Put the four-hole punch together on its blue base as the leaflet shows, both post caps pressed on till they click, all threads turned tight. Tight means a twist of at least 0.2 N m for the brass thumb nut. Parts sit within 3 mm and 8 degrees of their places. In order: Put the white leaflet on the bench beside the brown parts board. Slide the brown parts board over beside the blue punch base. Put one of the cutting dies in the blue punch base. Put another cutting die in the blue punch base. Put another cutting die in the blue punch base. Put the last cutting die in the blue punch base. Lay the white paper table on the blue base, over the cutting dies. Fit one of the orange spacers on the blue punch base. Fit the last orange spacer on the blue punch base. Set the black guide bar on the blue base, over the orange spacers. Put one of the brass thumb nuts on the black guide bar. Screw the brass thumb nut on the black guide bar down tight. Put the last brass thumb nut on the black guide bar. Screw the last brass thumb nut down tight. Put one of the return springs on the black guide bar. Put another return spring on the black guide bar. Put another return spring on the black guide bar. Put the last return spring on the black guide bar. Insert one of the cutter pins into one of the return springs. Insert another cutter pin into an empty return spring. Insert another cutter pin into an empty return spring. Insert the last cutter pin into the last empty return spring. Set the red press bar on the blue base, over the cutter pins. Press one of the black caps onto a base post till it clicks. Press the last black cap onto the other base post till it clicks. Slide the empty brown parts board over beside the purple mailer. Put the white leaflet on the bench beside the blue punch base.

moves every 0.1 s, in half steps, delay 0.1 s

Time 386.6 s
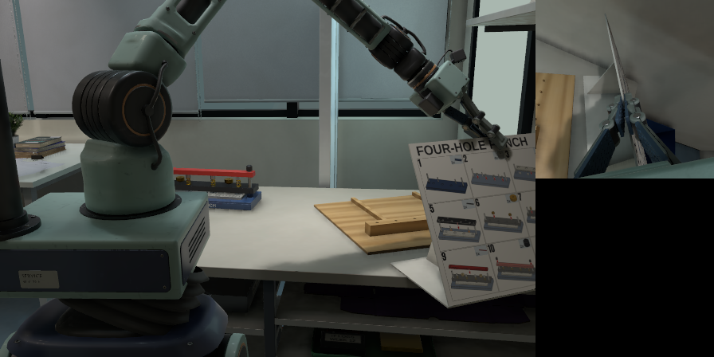C515 R614545496573566485526452416003e492455478

R497450499
R487436505499500498500
R471426509499502498500
R448438516499506498500
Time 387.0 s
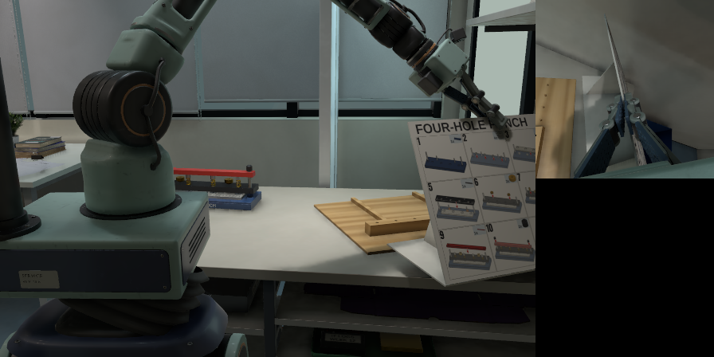C515 R612533497573567484526452416003e490450473

R429460521499508498500
R416480526499508498500
R410492529499510498500
R410500527497510499500e458484501
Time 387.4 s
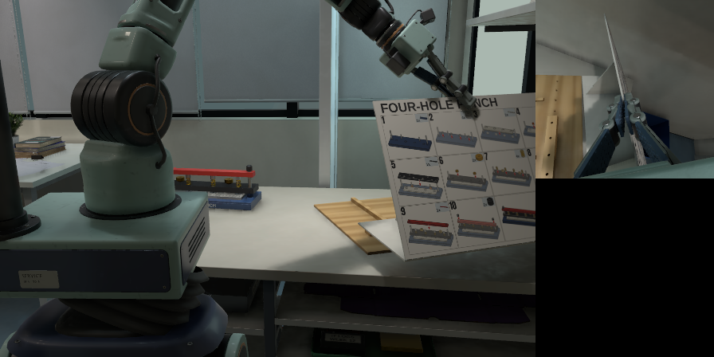C515 R596525501572566481521452415003e479444472

R408502529497510499500
R410500527500510500500
R408500527500510500500
R408500529498510501500
